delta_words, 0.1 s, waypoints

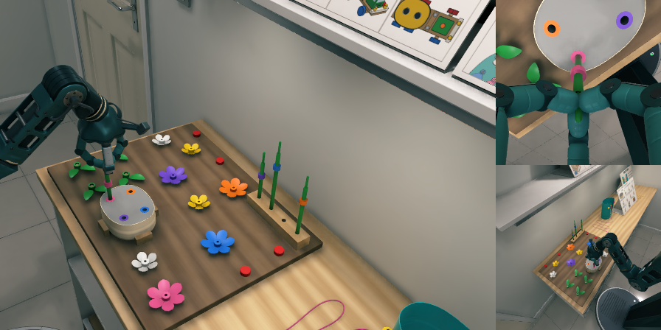R -276 666 835, -2 100 0, -56 -2 -83, 1, tips 0 -8 135, 7 4 136, -8 4 136. Base. Camera 1634, 4 61 80, 100 -7 0

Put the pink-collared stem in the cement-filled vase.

R down 3 tipaway 0 close 1t500505497i487495489m513494489 B500500500
